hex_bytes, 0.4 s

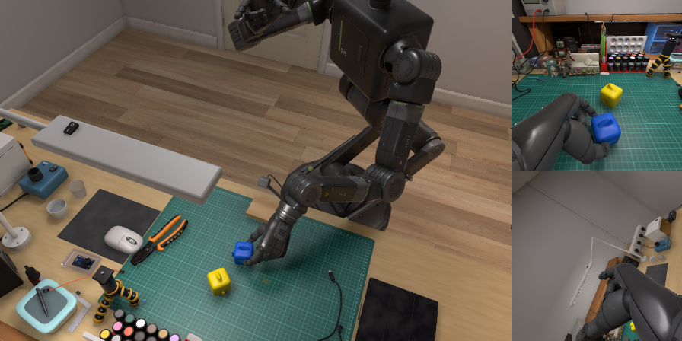R 21 417 870, 5 -14 -99, -99 8 -7, 70, tips 15 -11 123, 16 104 124, 6 44 75, -10 40 66, -22 39 60. L -4 891 521, -57 82 6, 10 0 99, 28, tips 15 -16 124, 15 -75 125, 6 -44 67, -10 -40 59, -21 -40 53. Camera 929, 1 74 67, 100 -2 0

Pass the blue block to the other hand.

4B38028B89195E874E8C08038BB8067FD7528058008008008008008008008008008A99495FD7217FD936DC38008008008008008008007F97DE7FB7F57F37FA7F27E5
